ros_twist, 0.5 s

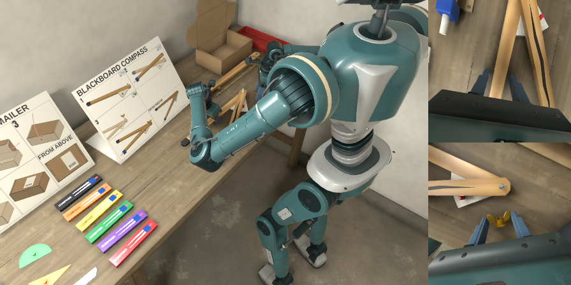R 457 -59 32, 11 19 -98, 78 -63 -3, 49. L 461 176 16, 10 -40 -91, -97 -24 0, 44. Base. Camera -357 776 976, 54 -40 -74, -59 -80 0

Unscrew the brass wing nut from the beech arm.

right_twist: {linear: {x: -0.023, y: 0.013, z: -0.004}, angular: {x: 0.54, y: -0.42, z: 0.09}}
right_gripper: {position: 0.039}
left_twist: {linear: {x: 0.000, y: 0.000, z: 0.000}, angular: {x: 0.00, y: 0.00, z: 0.00}}
left_gripper: {position: 0.044}
cmd_vel: {linear: {x: 0.000, y: 0.000}, angular: {z: 0.000}}
